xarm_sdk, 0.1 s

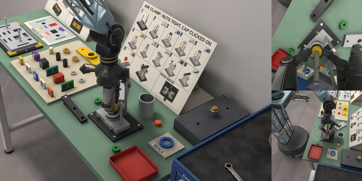R 624 -192 90, 5 -5 -100, 76 65 0, 31, tips 0 -28 176, 30 116 164, 0 26 178, -30 117 163. Base. Camera -7 -1116 981, 50 63 -60, 80 -60 4
arm.set_servo_cartesian([624.2, -192.2, 90.3, 180.0, 4.0, 130.4])
arm.set_gripper_position(172)
arm.move_thumb(0.0, -28.0, 175.7)
arm.move_index(30.3, 116.3, 164.2)
arm.move_middle(0.0, 26.2, 177.7)
arm.move_ring(-30.3, 117.4, 163.2)
base.move(0.0, 0.0, 0.0)

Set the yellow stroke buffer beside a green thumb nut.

arm.set_servo_cartesian([624.2, -192.2, 93.7, 180.0, 4.0, 130.4])
arm.set_gripper_position(85)
arm.move_thumb(0.0, -20.8, 173.4)
arm.move_index(30.3, 110.8, 167.6)
arm.move_middle(0.0, 15.4, 174.4)
arm.move_ring(-30.3, 110.9, 168.2)
base.move(-0.1, 0.0, 0.0)
